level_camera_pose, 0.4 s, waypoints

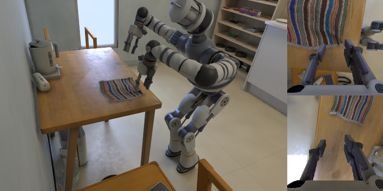R -49 464 1255, -27 90 -33, -70 -42 -57, 46. L 33 543 958, -15 97 19, 87 4 50, 46. Camera 1358, 4 53 85, 100 -8 0
R488616564473590467430458443046 L508636489485597519587504550046

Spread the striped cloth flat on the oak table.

R487614565473591468430458442046 L508636490485597519587504550046
